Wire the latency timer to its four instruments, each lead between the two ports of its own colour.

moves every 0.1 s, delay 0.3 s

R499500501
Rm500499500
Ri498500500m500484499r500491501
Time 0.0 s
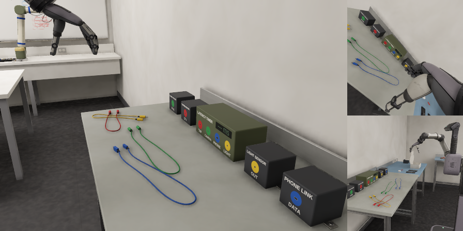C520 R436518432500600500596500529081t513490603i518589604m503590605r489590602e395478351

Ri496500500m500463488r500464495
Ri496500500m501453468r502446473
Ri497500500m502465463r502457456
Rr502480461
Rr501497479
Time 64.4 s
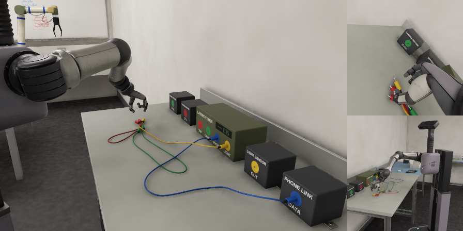C520 R458602562497600508592500539041t515504604i512579606m505537563r492534556e453525482

hold
Rt500502500i500495501
Rt500511501i500485501
Rt500514501i500485501
Rt500514500i500487500
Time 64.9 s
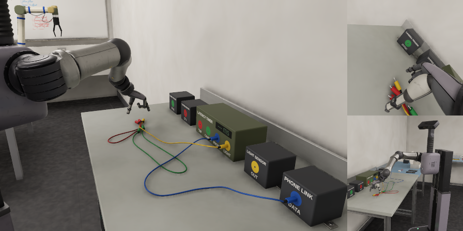C520 R458602562497600508592500539060t513490603i513587604m505537563r492534556e453525482

Rt500513500i500488500
Rt500514500i500488500
Rt500513500i500488500
Rt500510500i500488500
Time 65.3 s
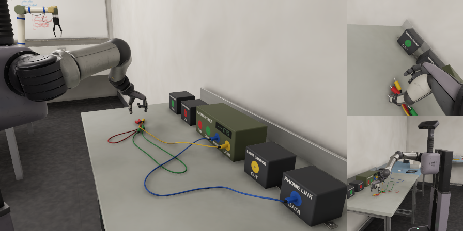C520 R458602562497600508592500539034t513507604i513569605m505537563r492534556e453525482

Rt500509500i500490500
Rt500509500i500495500
Rt500501499i500497499r500500499
Rt500506498i501491497m500500498r500500498
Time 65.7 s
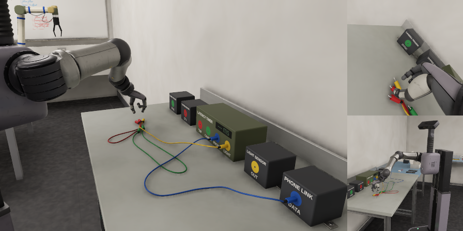C520 R458602562497600508592500539013t513520604i513554606m505537563r492534556e453525482

Rt500503500i500499500m500500499r500500499
Rt500505499i500496499
Rt500510497i501492497m500500498r500500498
Rt499499501i499503501m500500501r500500501
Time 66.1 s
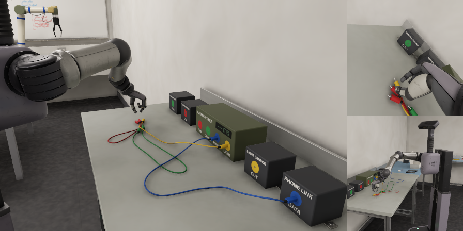C520 R458602562497600508592500539003t513526603i514548604m505537562r492534555e453525482

Rt500502500i500499500m500499500r500500501
Rt500495502i499507502m500500502
Rt500498501
R499500500
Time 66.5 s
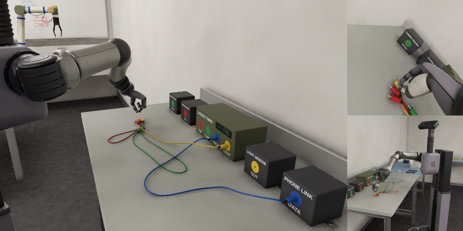C520 R458602562497600508592500539000t513529603i514547604m505537562r492534555e453525482

R499502500
R499504500
R500504499
R500504499
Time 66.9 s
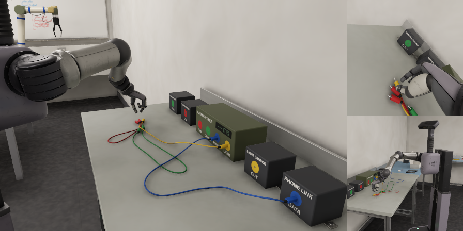C520 R458602562497600508592500539004t513527604i513551605m505537563r492534555e453525482

R499504499
R499505499
R499505499
R499504499
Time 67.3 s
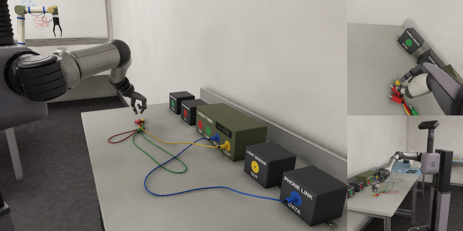C520 R458604562497600508592500539004t513527604i513551605m505537563r492534555e453526482

R499504499
hold
hold
hold
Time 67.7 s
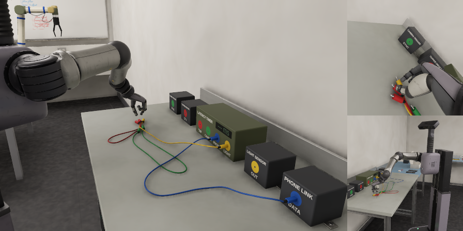C520 R458605561497600508592500539004t513527604i513551605m505537563r492534555e453527482

hold
R499505501
R498511502500501500500
R497514502
R498513502
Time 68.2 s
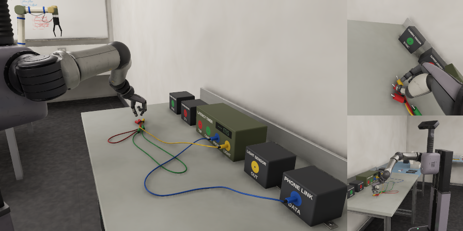C520 R458606561497600508592500539004t513527604i513551605m505537563r492534555e452528482

R499511501
R499510499
R499507499
hold
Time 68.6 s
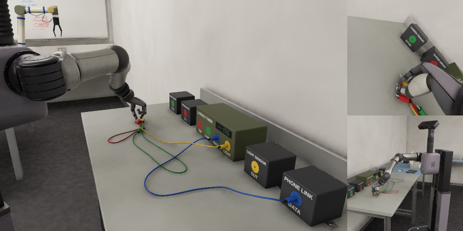C520 R458610562497600508593500538004t513527604i513551605m505537563r492534555e451531483

hold
Rt500504500i500498501
Rt500505500i500497501
Rt500505500i500496500
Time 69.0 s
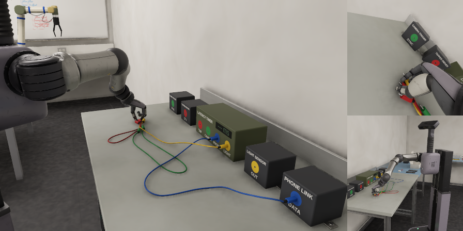C520 R458612562497600508593500538004t513527604i513551605m505537563r492534555e450533484

Rt500505500i501493500
Rt500505500i501493499
Rt500503499i501497499
Rt500508497i501491497m500500499r500500499
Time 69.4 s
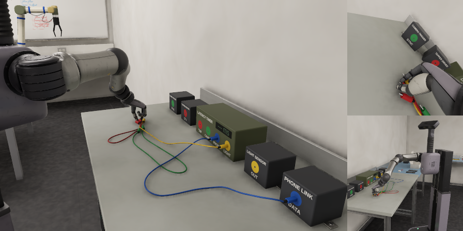C520 R458612562497600508593500538000t513532605i513548606m505537563r492534555e450533484

Rt501515494i502485494m500500497r500500497
R499500500t502519492i504481491
R497500504t502518492m500500497
R495499508501500501500t502519492i504481491m500500497r500500498
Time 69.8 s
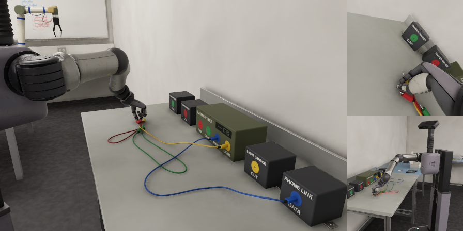C520 R458612562497600508593500538000t513533604i513546606m505537562r492534554e450533484

R494499512503500501500r500500498
R493499515505500502500t502514494m500500497r500500498
R492498518508500503500t504515494i503485493r500500498
R491498520510500504500m500500498r500500498
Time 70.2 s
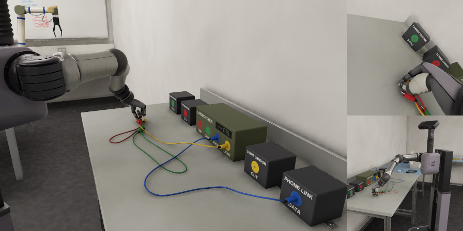C520 R457612564496600509593500538000t511537603i514542604m505537558r492534551e449534484

R490499522512500504500m500500498r500501498
R490500523512500505500m500500498r500501498
R490500522512500505500m500500498
R490500521511500504500t504512495i502487495m500500498r500501498
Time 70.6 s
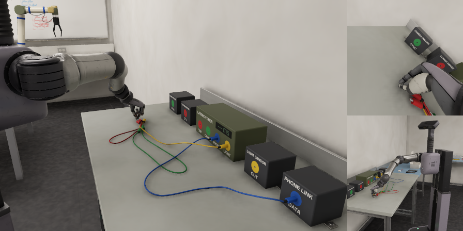C520 R454612571492598519593500538000t510537603i514542605m505537555r492534549e446537486

R491500519509500503500t503503499i501497499m500500498r500501498
R492501515506500502500t502500500i499500500m500501499r500501499
R495500510t501496500i497503500m500500501r500500502
Rt501492500i498507500m500499506r500499505
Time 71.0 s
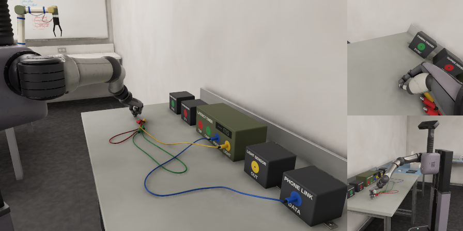C520 R451612578487594530593500538000t511537603i517542605m505537553r492536546e442541487

Rt501489500i499510500m500500507r500499506
R499500500t501490501i499510501m500500508
Rt501492501r500499505
R499499499t501494501i499503500
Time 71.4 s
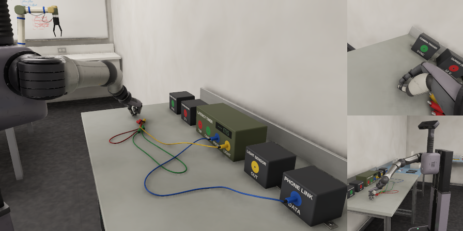C520 R450612581487594533593500538000t512530603i514549605m505537557r492535551e440543487

R500492499
R501484497500499500500t500498501i499501500
R504480487499496500500t499501500
R507481475498493499500t500503500
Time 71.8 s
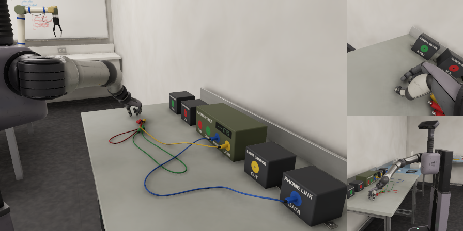C520 R450612581487594533593500538011t513522604i513555605m505537562r492534555e440543487

R511487462496491498500
R513492453495489498500t500502500
R513495448495488498500
R512497448495488498500
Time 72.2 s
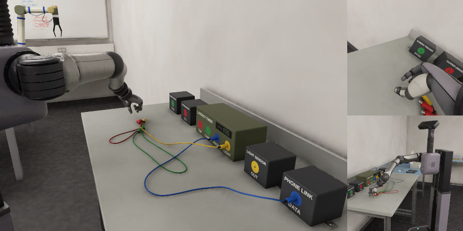C520 R452607575486594530590500543010t513524605i513555606m505537562r492534555e450533484

R510498455496489498500
R507499466496492498500
R504499479
hold
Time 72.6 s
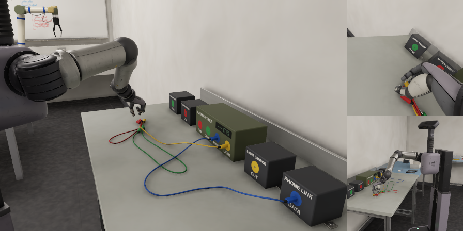C520 R456605559485596524584500555009t513525605i513555606m505537562r492534555e462522475

R500500496499499500500
hold
hold
hold
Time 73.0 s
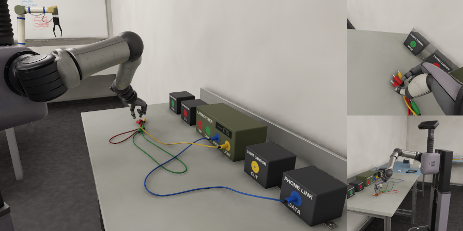C520 R457605554485597521582500558009t513525605i513555606m505537562r492534555e464519472

R501499498499505499500t500504499i500497499
R504500496498510498500t500508498i501493498m500500498r500500499
R507501494497519498500t500503499i500498499m500499500r499500500
R510502492496525497500t500506499i501495499m500500499r500500499
R510503492495526497500t501509497i502492497m500500497r500500497
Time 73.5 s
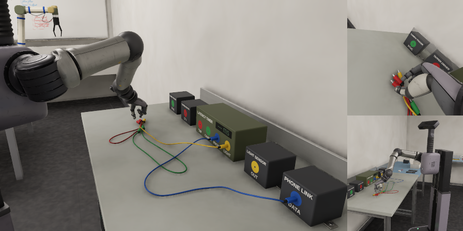C520 R458606553486597521583500556006t513526604i513554605m505537562r492534555e464519473

R508504493495523498500t501510497i502490497m500500497
R506506495496516499500t500493501i499506502m500500502r500500501
R503508496498510499500r500500503
R501509498t499492502
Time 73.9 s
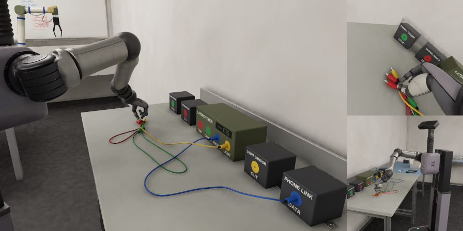C520 R461606551493598519594500533000t513535602i515546603m506537560r492534553e461521476

R500510499t500501501i500499501
Rt500503501
Rt500504500i500496500
R499501499t500504500i501494500
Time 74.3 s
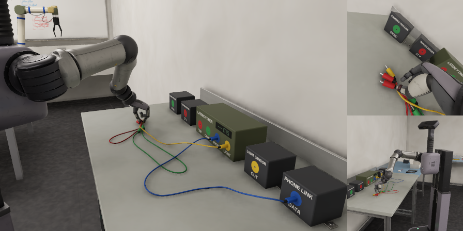C520 R463609550496598517597500522005t513527604i513553605m506537562r492534555e459523478

Rt500505500
Ri501494499
R500499500t499505500i500494499
R500496500t499506500i500493498
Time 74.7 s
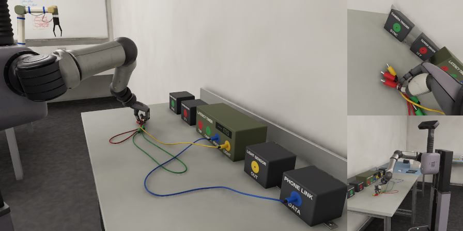C520 R463611550496598517598500522000t513531604i514548606m506537562r492534556e459524478

R500492500
R501487501500502500500t500508499i501494498
R501483502500504500500t500508497
R502482504500505500500t501514495i502489496m500500498r500500498
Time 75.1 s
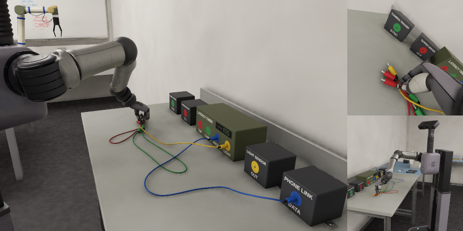C520 R463610550496598517598500522000t513534606i514544606m506537562r492534556e459523478

R502484504500506500500t502518493i503484493m500500497
R501489503i503483493r500500497
Rt502508498i501493498m500500497
Rt503506498m500500497r500500498
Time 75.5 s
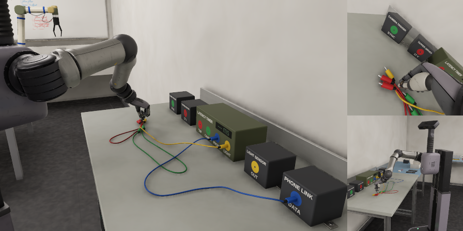C520 R463605551497598517598500518000t511537605i514544606m506537561r492534555e459521477

R500498500t503504498i500497499m500500499r500501499
Rt502502499i500499500m500500502r500500501
Rt502503498i501498499
Rt502504498i501497499r500500502
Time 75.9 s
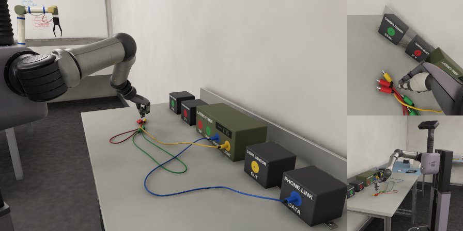C520 R464603551497598517599500515000t511535605i514543605m506537558r492534552e458521478

Rt502505498r500500501
Rt501504499i499500500m500500501r500500501
Ri500499500
Rt501506498i500498499
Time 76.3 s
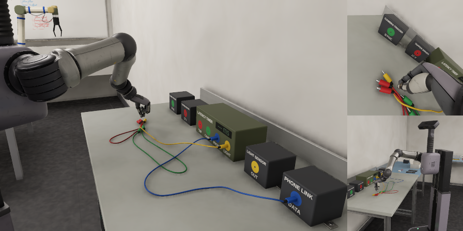C520 R464603551497598517599500515000t511533605i515541605m506537560r492534554e458521478

Rt502507498i501496499m500500499r500500499
Rm500500498r500500498
R499500502t502505499i501497499
R500502508t501497499i499503500m500499500r500500501
R501504514501501500500t501489500i499512501m500500503r500500502
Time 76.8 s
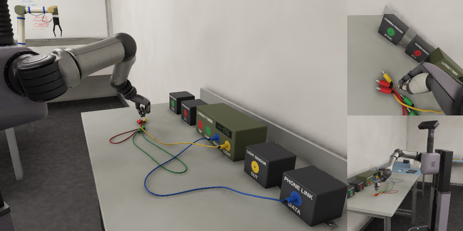C520 R464603551497598517599500515000t511535604i515543606m506537560r492534553e458521478

R502505519t501486500i498514500r500500503
R502506521502502500500
R502506522502502500500t500495500
R502507521502502500500
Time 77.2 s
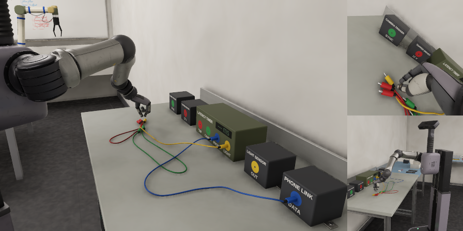C520 R465604555497598518599500515005t512527604i514552606m506537561r492534554e457524479

R502507521
R502509518502501500500
R501512513
R500513506
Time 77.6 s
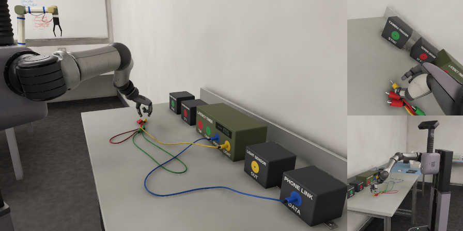C520 R466607562498598519599500513013t512521604i513557606m506537562r492534556e452530483

R501512500500501500500
R502508495
R502505492500502500500
R504501490501504500500
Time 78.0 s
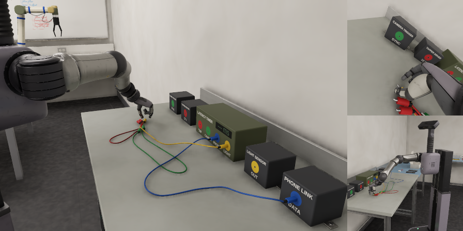C520 R466611565498598520599500512013t512521604i513557606m506537562r492534556e448536485

R506500490502508500500
R509499490503511500500
R511499490504515500500
R512499489504517499500t500501500
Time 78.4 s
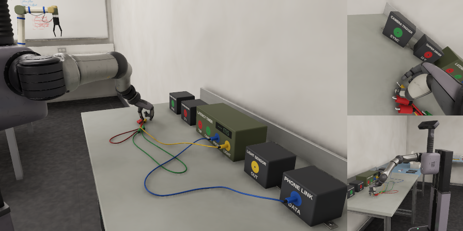C520 R467612563498598521600500508013t512521604i513557606m506537562r492534556e450535484

R511500489504519499500
R511500488503520499500
R510499487502521500500
R508495489501519500500
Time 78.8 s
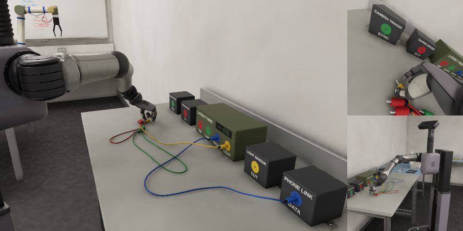C520 R471612560503597525600500490013t512522604i513557606m506537562r492534556e451536483

R504487493501513500500
R498482498500504500500t500502500i500498500
R490482501500492500500t501507498i501493498m500499499r500500499
R484487503499482500500t500502500i500498500m500499500r500499500
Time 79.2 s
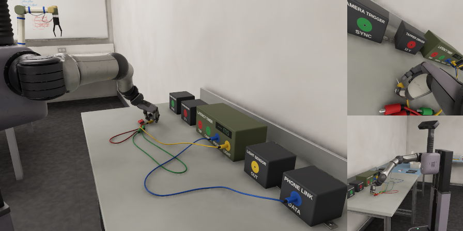C520 R475611556508596526595500469013t512522605i513557606m506537562r492534556e450536484

R478492505498473500500t500506499i500494499m500500499r500500499
R475496507498469500500t500499500i500501500m500500501r500500501
R474497507498467500500t500498501i500502501
R476498506498470500500
